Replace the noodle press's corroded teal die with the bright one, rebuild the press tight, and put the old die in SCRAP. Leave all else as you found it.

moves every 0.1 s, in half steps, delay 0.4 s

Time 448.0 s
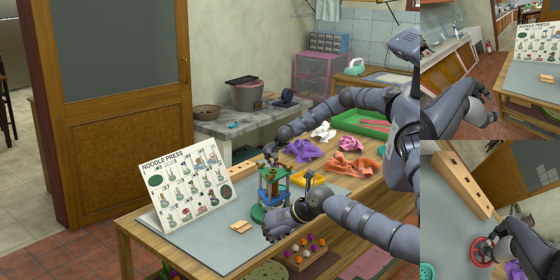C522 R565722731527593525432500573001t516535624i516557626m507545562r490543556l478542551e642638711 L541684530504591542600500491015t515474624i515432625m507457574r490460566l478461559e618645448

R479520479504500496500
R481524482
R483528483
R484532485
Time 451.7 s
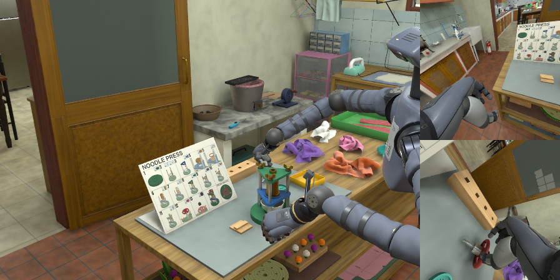C522 R555718722525594524431500572023t515521625i515573626m506544574r490541566l479539560e630640706 L541684530504591542600500491015t515474624i515432625m507457574r490460566l478461559e618645447

R531512529459500541500
R527514524464500538500
R522516518468498531500
R513514515479498521500
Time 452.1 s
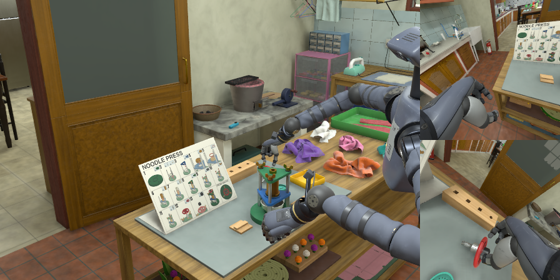C522 R561717727492599492430501571023t515521625i515573626m506544574r490541566l479539560e653636714 L541684530504591542600500491015t515474624i515432625m507457574r490460566l478461559e618645447

R506508513491502514500
R502504506e496496501
R501502501499500501500
hold
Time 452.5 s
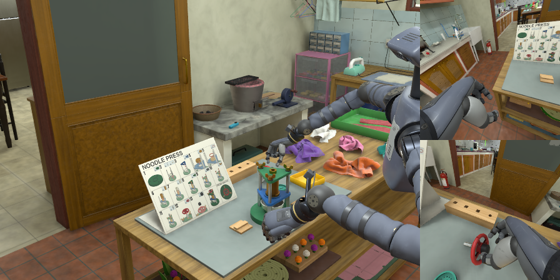C522 R565720730468589467429501570023t515521625i515573626m506544574r490541566l479539560e664634715 L541684530504591542600500491015t515474624i515432625m507457574r490460566l478461559e618645447

hold
hold
hold
hold
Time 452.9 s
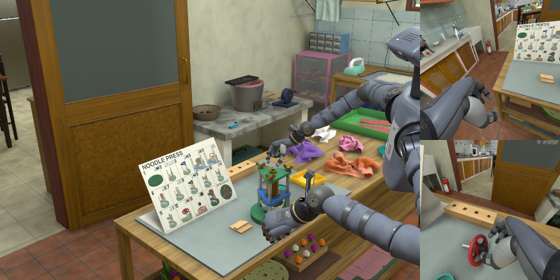C522 R566720732464586465429500571023t515521625i515573626m506544574r490541566l479539560e663634715 L541684530504591542600500491015t515474624i515432625m507457574r490460566l478461559e618645447

hold
R499510496502502496500t500504499i500497499
R499520493505504493500t500502500i500498500e489504499
R496524490507506493500t500504499i500496499r500500499
R496524490510508491500t500507499i500493499m500500498r500500497l500500498
R498520494508506491500t499500500i499500500m500500501r500499500l501500500
R497512497m500500501r500500501l500500501
